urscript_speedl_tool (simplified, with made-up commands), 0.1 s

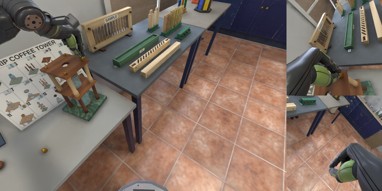R 491 209 412, 0 100 -1, 37 1 93, 0, tips 14 41 123, 18 52 126, 7 44 68, -10 41 61, -22 40 55. L -253 284 476, 1 99 11, -12 11 -99, 0, tips 15 -39 124, 24 -48 125, 6 -51 124, -10 -40 64, -21 -40 57. Base. Camera 1304, 0 75 66, 100 0 0

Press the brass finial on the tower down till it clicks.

right: speedl(in_tool([0.005, 0.003, 0.000, 0.00, 0.00, 0.00]), a=5)
right: rq_move(255)
right: set_thumb([0.000, 0.000, 0.000])
right: set_index([0.000, 0.000, 0.000])
right: set_middle([0.000, 0.000, 0.000])
right: set_ring([0.000, 0.000, 0.000])
right: set_little([0.000, 0.000, 0.000])
left: speedl(in_tool([-0.001, -0.009, -0.055, -0.02, 0.04, 0.01]), a=5)
left: rq_move(255)
left: set_thumb([0.000, 0.000, 0.000])
left: set_index([0.000, 0.000, 0.000])
left: set_middle([0.000, 0.000, 0.000])
left: set_ring([0.000, 0.000, 0.000])
left: set_little([0.000, 0.000, 0.000])
set_base([0.000, 0.000, 0.00])
